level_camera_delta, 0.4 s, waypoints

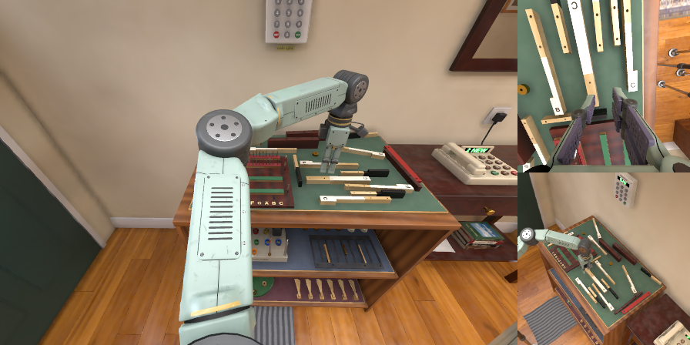R 226 401 526, -1 100 -1, -16 -1 -99, 28. Base. Camera 519, 0 64 77, 100 0 0

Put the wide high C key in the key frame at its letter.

R572512529501483500500
